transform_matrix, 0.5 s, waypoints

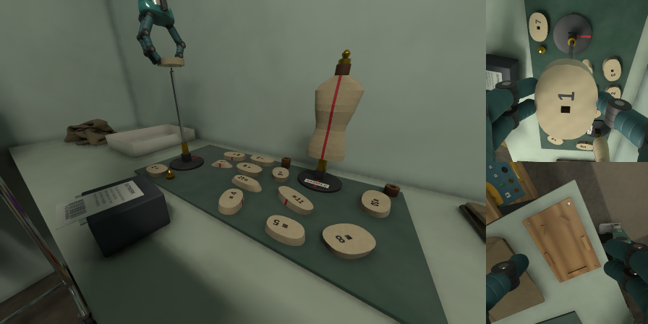R 363 -399 1091, 0 0 -100, -100 8 0, 72, tips 0 -46 146, 12 44 146, -12 44 146. L 334 635 1137, 2 -17 -99, 96 27 -3, 52, tips 0 34 145, 12 -34 146, -12 -36 146. Base. Head 52 24. Camera 165 72 1053, 57 72 -40, 78 -62 0
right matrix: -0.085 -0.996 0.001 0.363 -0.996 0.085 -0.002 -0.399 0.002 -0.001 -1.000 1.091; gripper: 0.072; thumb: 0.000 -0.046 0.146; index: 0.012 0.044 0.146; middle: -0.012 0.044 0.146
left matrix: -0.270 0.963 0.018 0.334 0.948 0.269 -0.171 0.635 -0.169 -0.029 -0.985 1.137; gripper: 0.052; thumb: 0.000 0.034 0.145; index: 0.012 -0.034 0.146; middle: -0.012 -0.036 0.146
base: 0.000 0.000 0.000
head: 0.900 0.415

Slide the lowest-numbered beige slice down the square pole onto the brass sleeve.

right matrix: -0.084 -0.996 0.001 0.363 -0.996 0.084 -0.002 -0.399 0.002 -0.001 -1.000 1.091; gripper: 0.073
left matrix: -0.272 0.962 -0.030 0.340 0.930 0.254 -0.264 0.636 -0.246 -0.099 -0.964 0.965; gripper: 0.038; thumb: 0.000 0.019 0.142; index: 0.012 -0.024 0.145; middle: -0.012 -0.020 0.143
